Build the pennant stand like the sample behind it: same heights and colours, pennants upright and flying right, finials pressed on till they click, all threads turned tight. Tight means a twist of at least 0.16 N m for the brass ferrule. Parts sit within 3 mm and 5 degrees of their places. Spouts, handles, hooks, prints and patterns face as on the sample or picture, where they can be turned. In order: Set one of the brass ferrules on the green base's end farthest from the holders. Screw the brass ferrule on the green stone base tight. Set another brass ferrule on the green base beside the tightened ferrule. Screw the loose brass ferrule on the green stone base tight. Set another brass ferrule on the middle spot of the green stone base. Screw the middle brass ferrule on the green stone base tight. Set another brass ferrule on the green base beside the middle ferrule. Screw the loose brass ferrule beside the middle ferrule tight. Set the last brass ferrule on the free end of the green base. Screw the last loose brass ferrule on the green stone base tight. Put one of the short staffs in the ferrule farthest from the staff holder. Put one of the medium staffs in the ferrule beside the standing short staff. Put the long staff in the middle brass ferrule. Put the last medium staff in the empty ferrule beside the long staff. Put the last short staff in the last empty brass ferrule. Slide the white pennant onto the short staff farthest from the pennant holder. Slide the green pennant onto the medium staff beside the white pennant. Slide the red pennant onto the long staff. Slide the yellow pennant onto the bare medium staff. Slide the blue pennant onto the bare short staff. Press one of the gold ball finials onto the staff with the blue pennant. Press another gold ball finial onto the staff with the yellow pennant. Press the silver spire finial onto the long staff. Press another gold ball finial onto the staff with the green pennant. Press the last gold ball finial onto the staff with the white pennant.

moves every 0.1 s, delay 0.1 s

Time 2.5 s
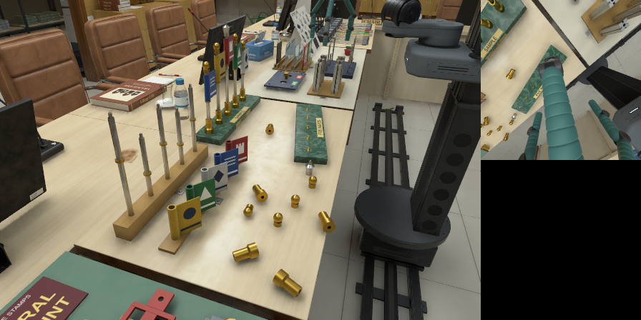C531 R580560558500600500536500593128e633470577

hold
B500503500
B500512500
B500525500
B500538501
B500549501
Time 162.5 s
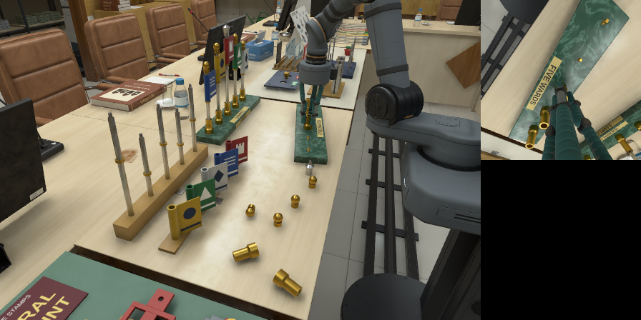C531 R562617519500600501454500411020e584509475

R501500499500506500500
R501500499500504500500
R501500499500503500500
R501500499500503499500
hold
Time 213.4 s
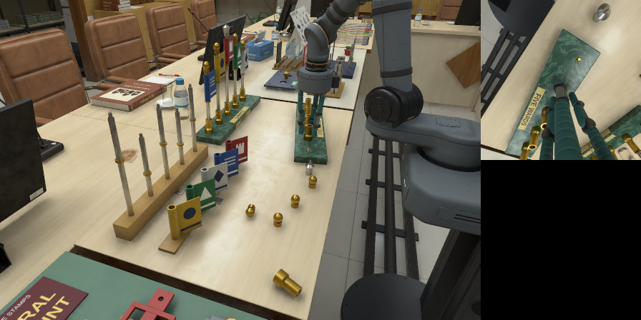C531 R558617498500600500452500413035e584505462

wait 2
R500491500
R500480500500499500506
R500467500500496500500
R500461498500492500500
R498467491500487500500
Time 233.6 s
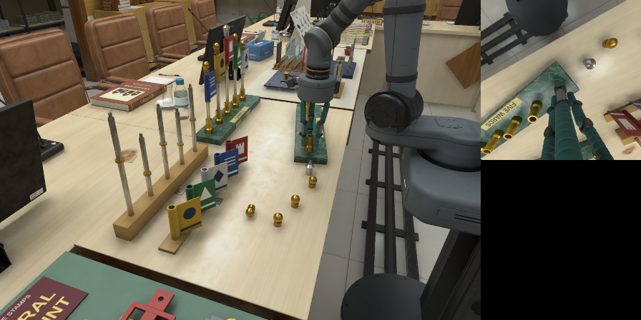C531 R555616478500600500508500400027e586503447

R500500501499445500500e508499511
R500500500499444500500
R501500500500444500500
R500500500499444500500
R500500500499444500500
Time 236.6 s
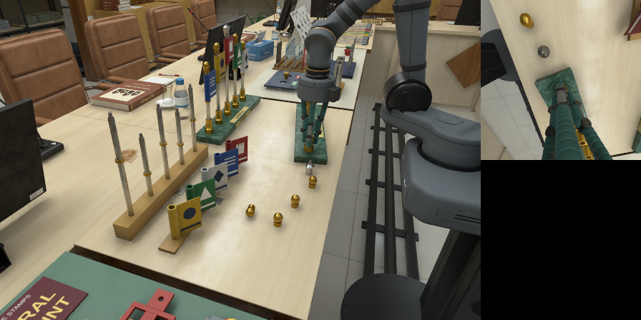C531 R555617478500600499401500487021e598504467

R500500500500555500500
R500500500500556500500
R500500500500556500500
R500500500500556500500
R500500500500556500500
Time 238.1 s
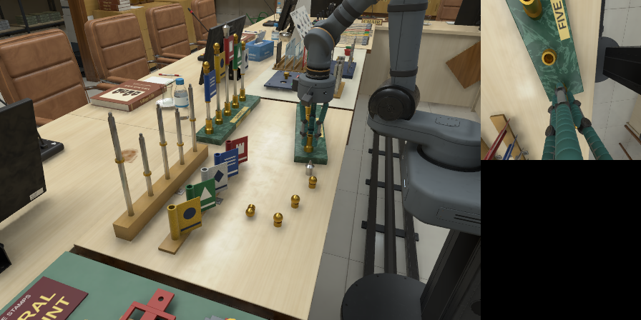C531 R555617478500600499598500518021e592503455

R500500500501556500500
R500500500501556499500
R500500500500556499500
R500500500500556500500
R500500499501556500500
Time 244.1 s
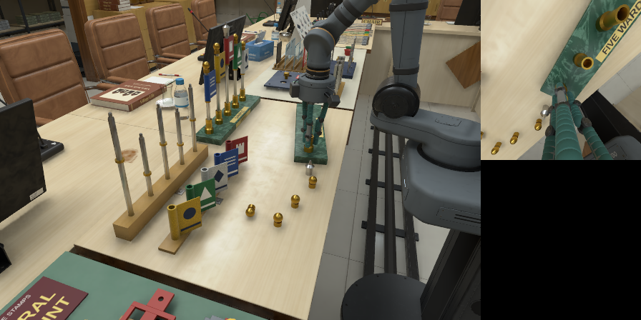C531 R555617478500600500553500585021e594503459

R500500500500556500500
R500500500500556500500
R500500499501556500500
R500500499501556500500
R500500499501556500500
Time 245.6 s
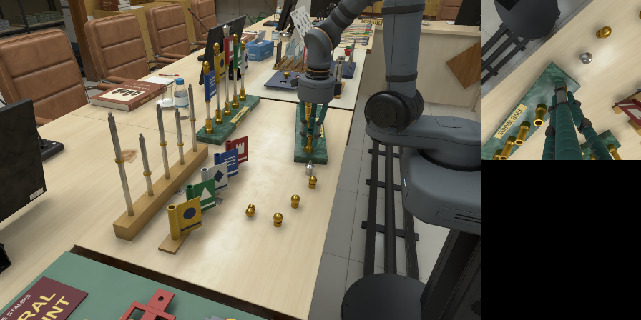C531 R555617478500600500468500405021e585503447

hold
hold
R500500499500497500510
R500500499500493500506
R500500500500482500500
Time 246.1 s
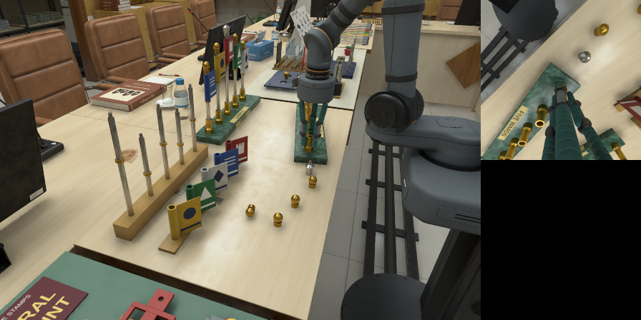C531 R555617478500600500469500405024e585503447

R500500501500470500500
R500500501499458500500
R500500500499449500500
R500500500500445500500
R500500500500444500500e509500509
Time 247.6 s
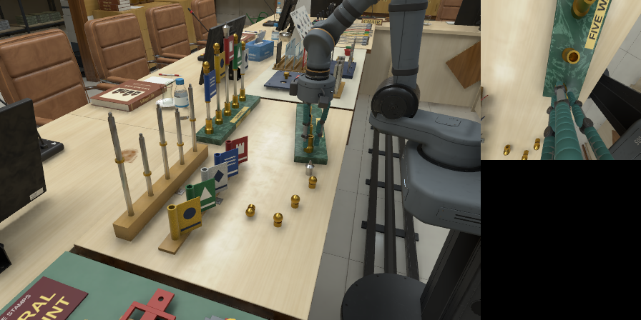C531 R555617478501600500563500578027e593503458

R500500500499444500500
R500500500499444500500
R500500500499444500500
R500500500500444500500
R500500500500444500500
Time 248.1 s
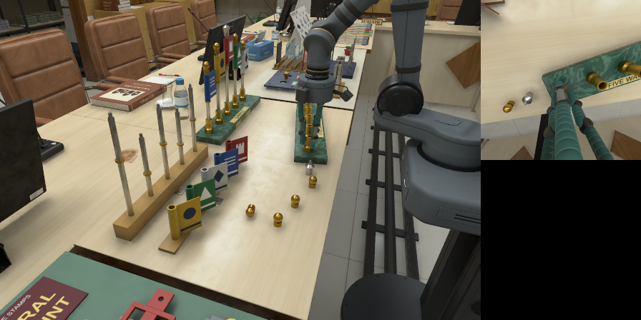C531 R555617478501600500456500590027e596504463

R500500500499444500500
R500500500499444500500
R500500500499444500500
R500500500499444500500
R500500500499446500500
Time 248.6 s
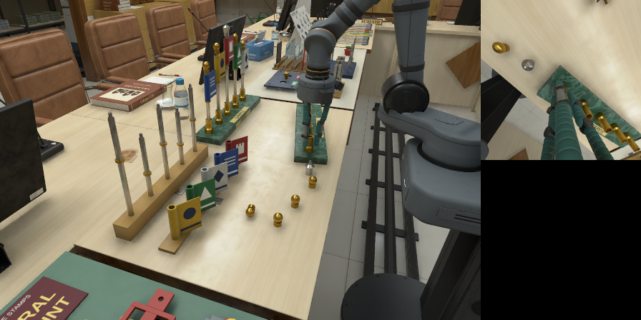C531 R555617478501600500402501518027e597504465

R500500500500453500500
R500500500500464500489
hold
R500500501500500500500
R500500500500517500500
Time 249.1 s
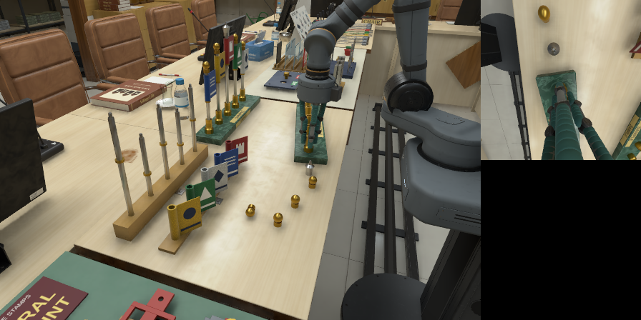C531 R555617478501600500409501457021e598504467

R500500500500530500500
R500500500500542501500
R500500500500551500494
R500500500500555500500
R500500500500556500500
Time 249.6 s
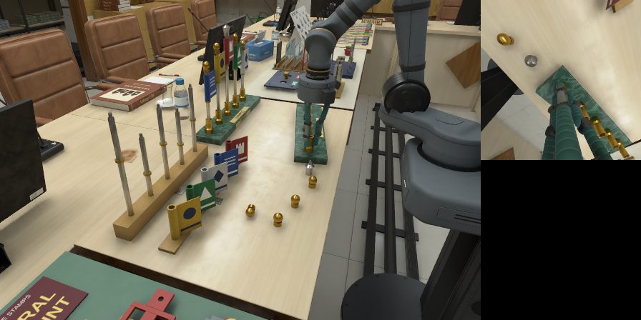C531 R555617478500600500406500535020e597504465

R500500500501556500500
R500500500500556500500
R500500500500557500500
R500500500500556500500
R500500500500556500500
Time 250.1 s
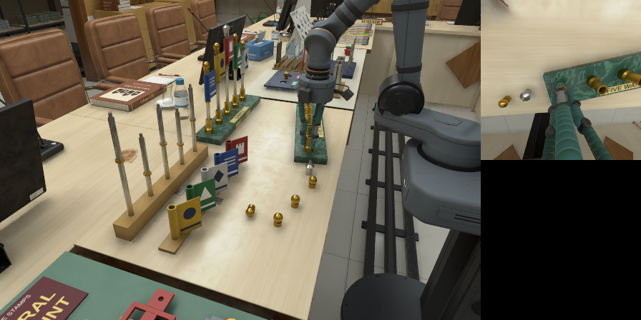C531 R555617478500600500473500596020e596504463

R500500500500556500500
R500500500500556500500
R500500500500556500500
R500500500501556499500
R500500500501556499500
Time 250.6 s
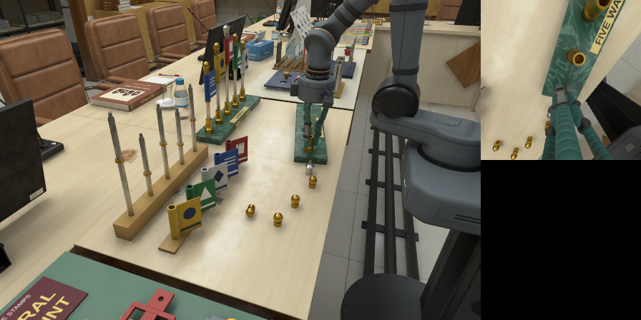C531 R555617478500600500576500565020e593503457

R500500500500556500500
R500500500500556500500
R500500500501556500500
R500500499501556500500
R500500499501556500500
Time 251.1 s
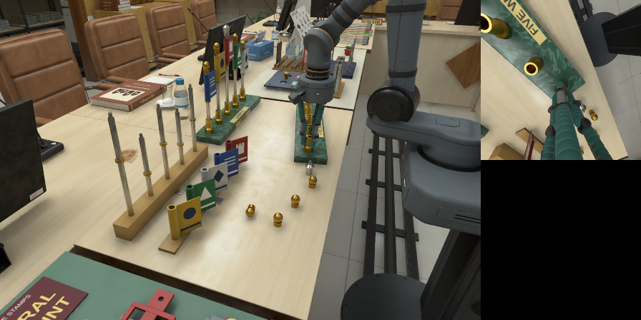C531 R555617478500600500594500467020e590503453

R500500500500556500500
R500500500500556500500
R500500499501556500500
R500500499501556499500
R500500499500554499500
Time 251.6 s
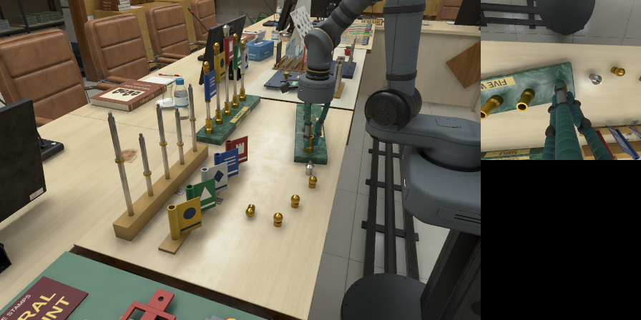C531 R555617478500600500529500404020e587503449

R500500499500547500500
R500500499500536500500
R500500499500520500500
R500500499500507500500
hold
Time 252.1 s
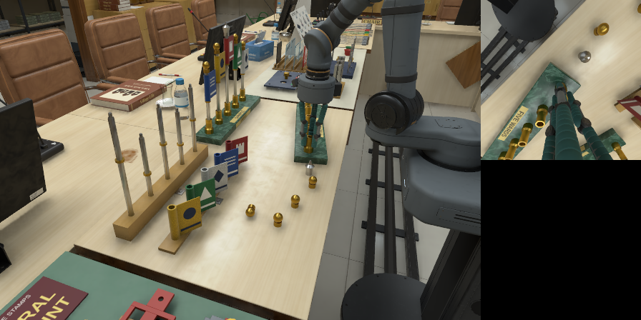C531 R555617478500600500466500406020e585504446

hold
R500500499500497500510
R500500499500493500506
R500500499500482500500
R500500501500471500500e505499507
R500500501500459500500
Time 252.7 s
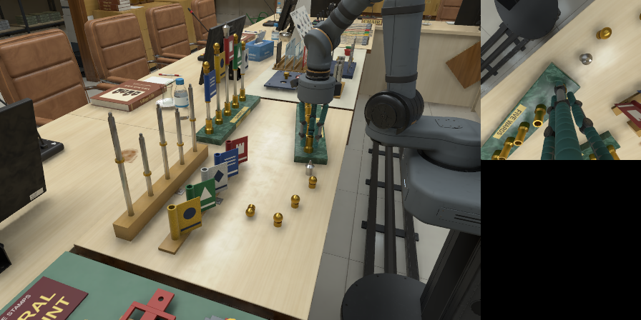C531 R555617478500600500484500401027e586504447

R500500501499450500500
R500500500499446500500
R500500500499446500500
R500500500500446500500
R500500500499446500500
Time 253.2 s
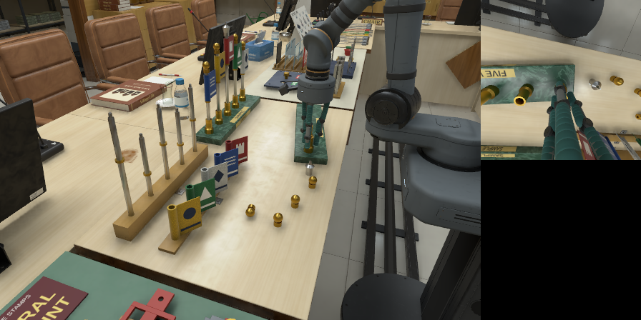C531 R555617478501600500569500428026e589503451

R500500500499445500500
R500500501499446500500
R500500500499446501500
R500500500499446501500
R500500500500445500500
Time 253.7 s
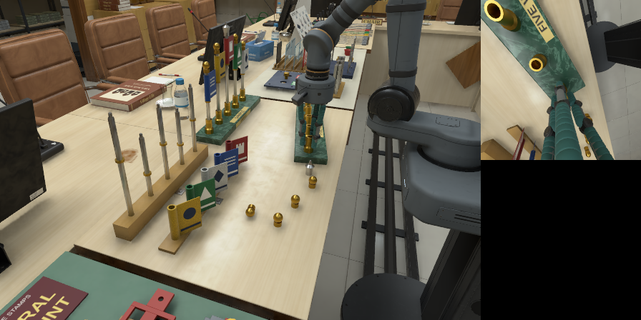C531 R555617478500600500598500520026e592503456

R500500500500446500500
R500500500499446500500
R500500500499446500500
R500500500499445500500
R500500500499445500500
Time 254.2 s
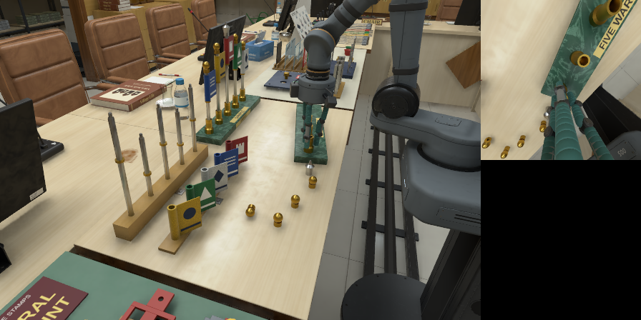C531 R555617478500600500544500590026e594503459

R500500500500446500500
R500500501500446500500
R500500500499446500500
R500500500499446500500
R500500500500446500500
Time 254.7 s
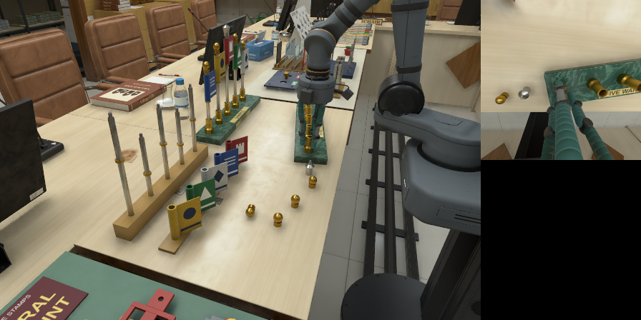C531 R555617478500600500439500579026e596504464

R500500500500445500500
R500500500499445500500
R500500500499447500500
R500500500500455500500
R500500500500465500500
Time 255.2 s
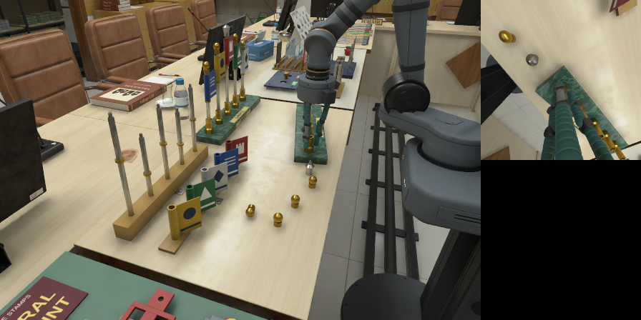C531 R555617478500600500400500493026e597504466

R500500500500480500500
hold
hold
R500500500500503500485
R500500500500507500500
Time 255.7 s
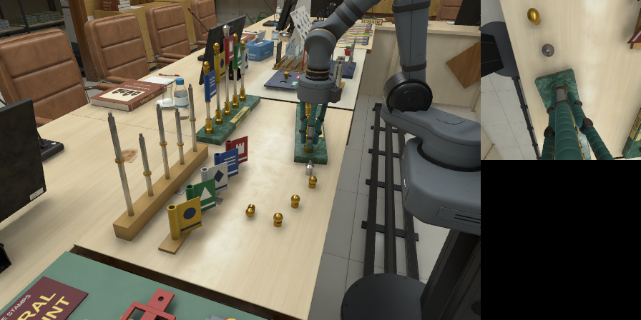C531 R555617478500600500405500468026e597504467

R500500500500518500500
R500500500500529500500
R500500500500541500500
R500500500500549500500
R500500500500553500500
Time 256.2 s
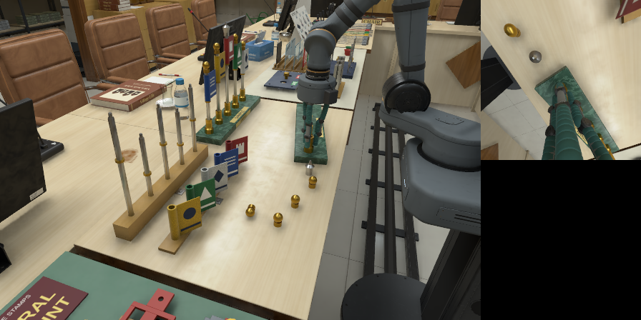C531 R555617478500600500400500510021e597504466

R500500500500554500500
R500500500500554500500
R500500500500554500500
R500500500501554500500
R500500500501554500500
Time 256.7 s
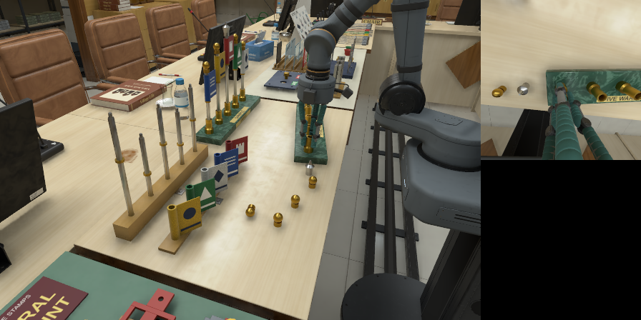C531 R555617478500600499454501589020e596504463

R500500500500554500500
R500500500500554500500
R500500500500554500500
R500500500500554500500
R500500500500554500500
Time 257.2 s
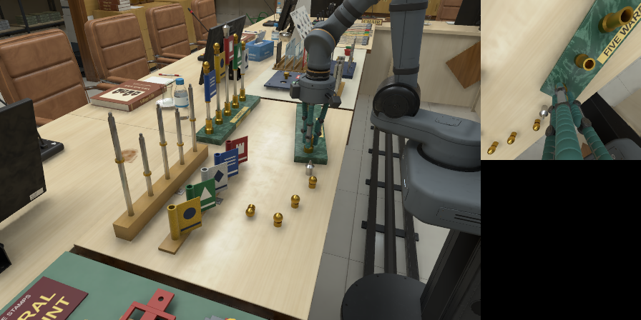C531 R555617478500600500558500581020e593503458

R500500500500554500500
R500500500500554499500
R500500500500554499500
R500500499501554500500
R500500499501554500500
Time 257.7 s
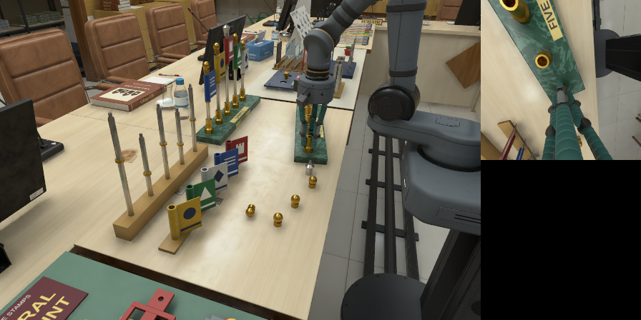C531 R555617478500600500600500495020e590503453

R500500499500554500500
R500500500500553500500
R500500499500549500500e497500496
R500500499500543500500
R500500499500536500500
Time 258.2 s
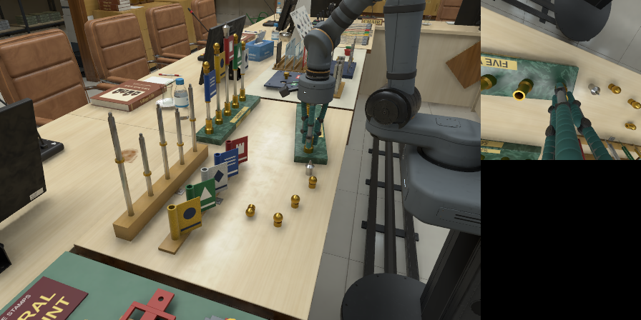C531 R555618478500600500561500420020e588503451

R500500499500530499500
R500500499500525499500
R500500499500522500500
R500500499500518500500
R500500499500515500500
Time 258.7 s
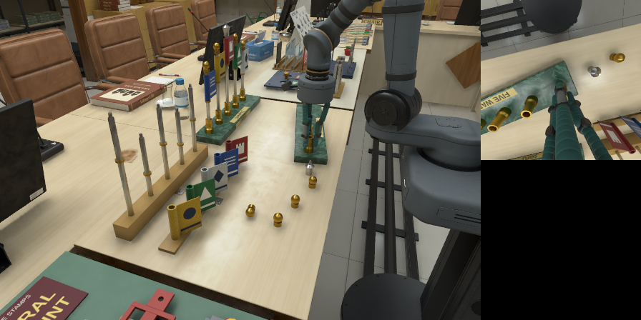C531 R555618478500600500512500401020e586503449

R500500499500513500500
R500500499500511500500
R500500499500509500500
R500500499500507500500
R500500499500506500500
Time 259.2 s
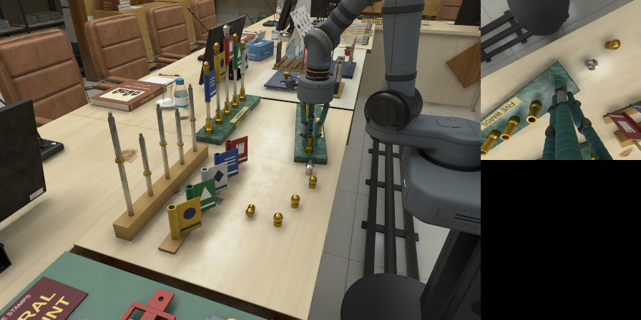C531 R555618478500600500492500400021e586503448

R500500499500505500500
hold
R500500499500501500500
R500500499500501500500
hold
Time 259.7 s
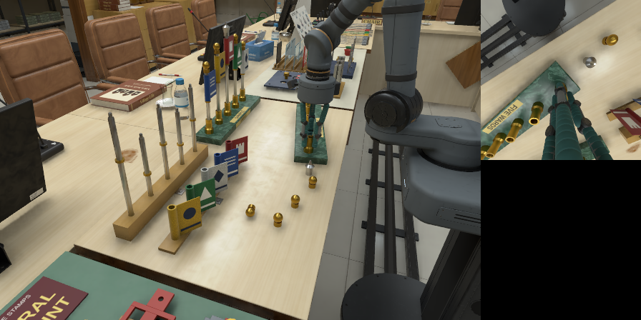C531 R555618478500600500486500401021e586503448

hold
R500500499500501499500
R500500499500503499500
R500500499500504500500
R500500499500504500500
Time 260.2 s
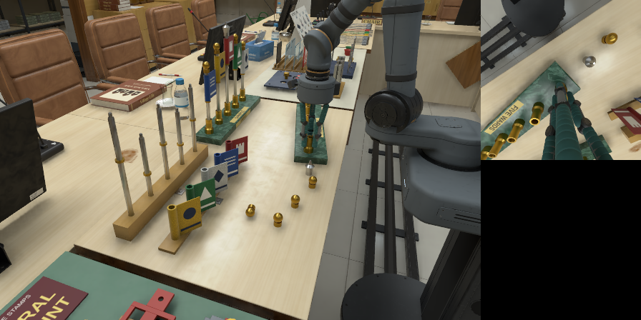C531 R555618478500600500482500402021e586503448

R500500499499503500500
R500500500499502500500
hold
R500500499500501500500
hold
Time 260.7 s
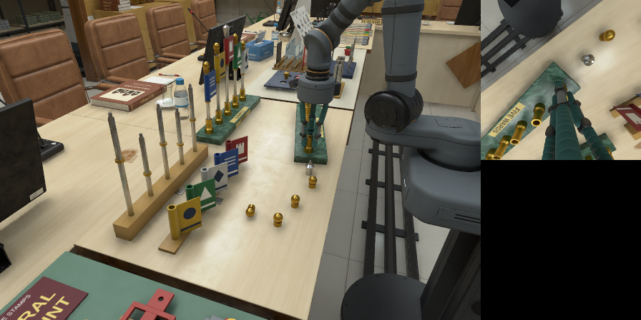C531 R555618478500600500478500402020e585504448

hold
R500500499500497500510
R500500500500492500506
R500500500500483500500
R500499500500474500500
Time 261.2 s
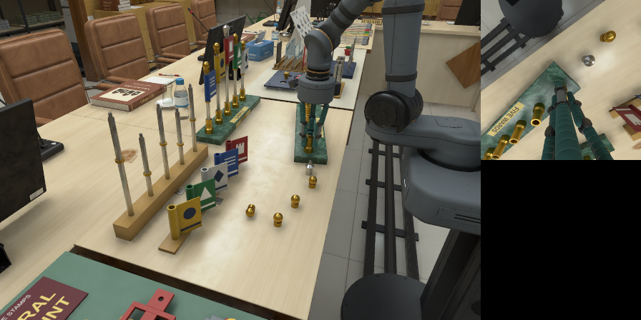C531 R555618478500600500485500401027e586503448

R500499500499463500500
R500500500499456500500
R500501501500452500500
R500500500500453500500
R500500500500459500500
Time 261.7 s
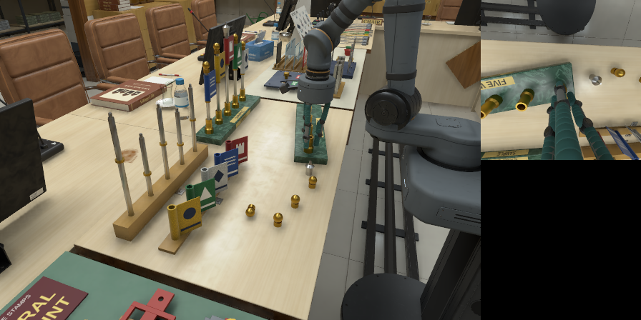C531 R555618478500600500556500417027e588503450

R500500500499469500485
hold
R500500500500501500500
R500500499500514500500
R500500500500524500500
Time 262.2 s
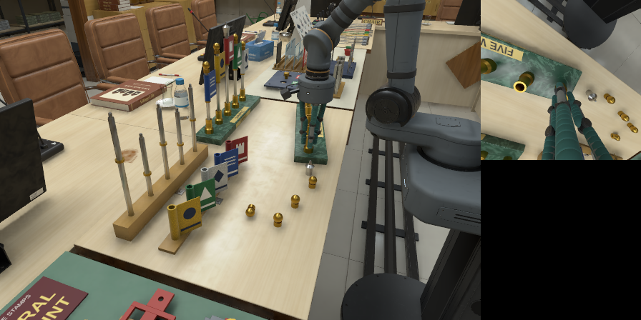C531 R555617478501600500581499441022e588503452

R500500500500533500500
R500500499500537500500
R500500499501535500500
R500500500500532500500
R500500499500527500500
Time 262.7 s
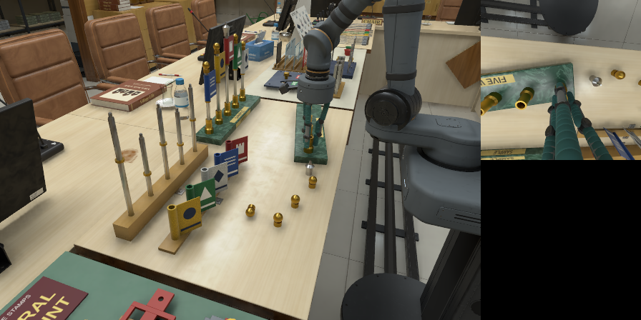C531 R555617478500600500539500408021e587503449

R500500499500522500500
R500500499500517500500
R500500499500515500500
R500500499500513500500
R500500499500511500500
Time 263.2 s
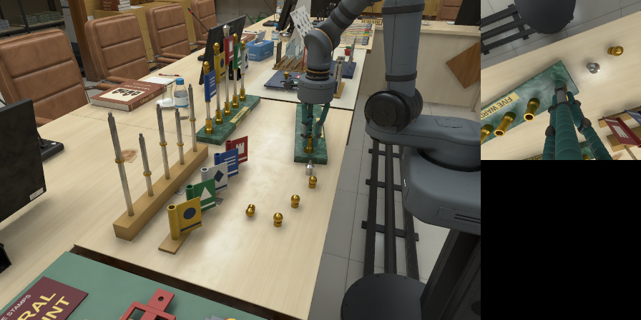C531 R555617478500600500500500400021e586503448

R500500499500509500500
R500500499500508500500
R500500499500506500500
R500500499500504499500
R500500499500503499500
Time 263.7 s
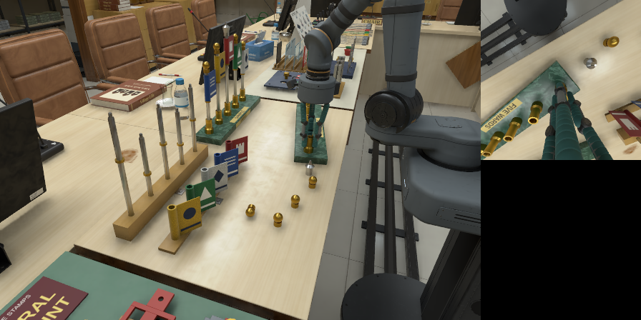C531 R555617478500600500488500401021e585504447

R500500499500502500500
hold
hold
R500500499500502500500
R500500499500503500500
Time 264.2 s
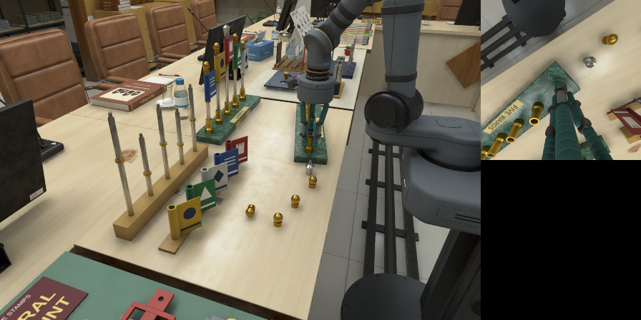C531 R555617478500600500485500401021e585504447

R500500499500504500500
R500500499500503500500
R500500500499503500500
R500500500499503500500
hold
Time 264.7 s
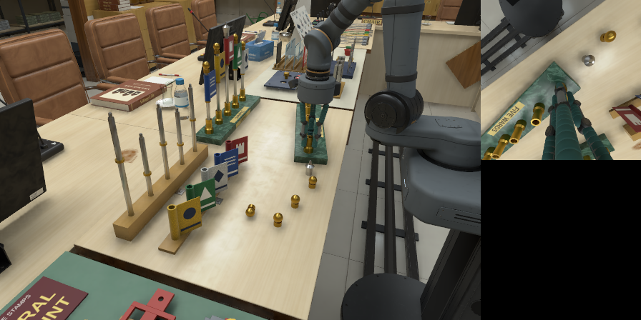C531 R555618478500600500479500402020e585504447

hold
R500500499500497500510
R500500499500493500506
R500500499500482500500e504500504
R500500499500470500500
